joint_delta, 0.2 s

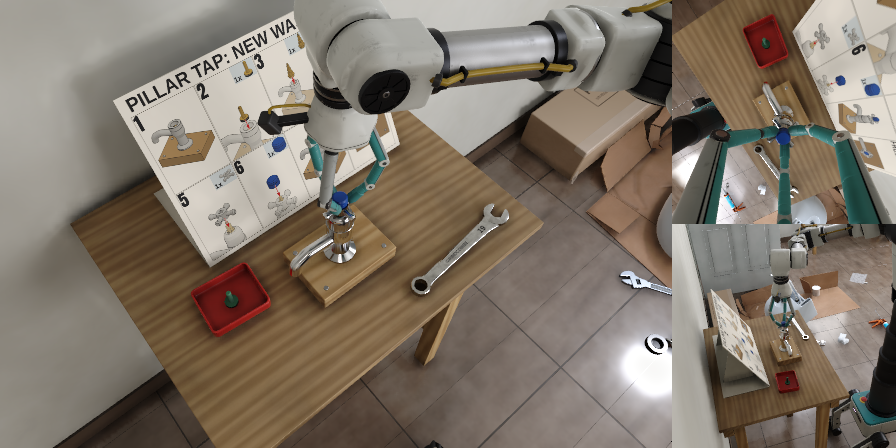R joints 68 34 -72 114 75 -102 130, 524 -84 1013, 0 0 -100, 57 -82 0, 16, tips 0 -16 199, 12 6 199, -12 8 199. Torso joints 468. Base. Camera 177 175 1633, 43 -31 -85, -59 -81 0

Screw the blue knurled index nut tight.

R478493527502487479793485t500510497i486494495m512490495 B500500500
